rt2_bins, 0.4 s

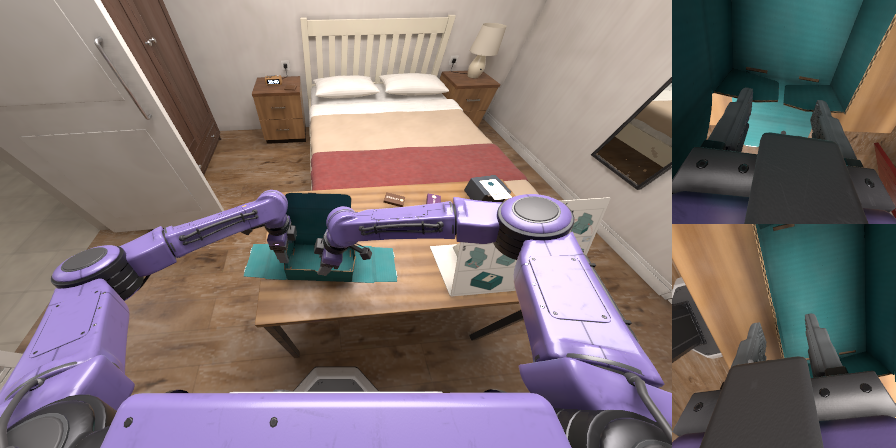R 450 37 102, 5 28 -96, 100 -5 3, 45. L 512 164 81, 0 0 -100, -100 5 0, 66. Base. Head 0 52. Camera 122 -1 716, 62 0 -79, 0 -100 0

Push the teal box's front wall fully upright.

0 147 53 135 114 137 49 133 127 123 127 128 128 128 77 128 128 128 128 128
